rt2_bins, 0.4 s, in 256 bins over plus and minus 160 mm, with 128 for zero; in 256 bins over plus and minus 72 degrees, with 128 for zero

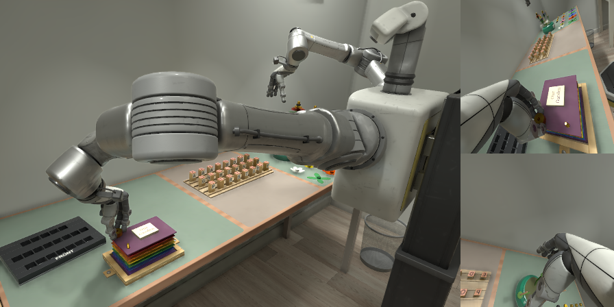R 601 -304 318, 1 0 -100, 87 -49 1, 104, tips 9 -10 133, 25 112 135, 7 113 135, -11 113 131. L 476 528 96, 0 1 -100, -56 83 1, 17, tips 16 -33 134, 26 -66 136, 6 -66 135, -11 -47 60. Base. Camera -161 834 569, 62 -70 -36, -73 -68 5

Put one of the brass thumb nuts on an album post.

0 128 128 128 128 128 128 0 128 128 128 128 128 128 128 128 128 128 128 128 128 128 127 127 128 48 249 127 128 128 128 128 128 128 129 127 128 128 128 128 128 128
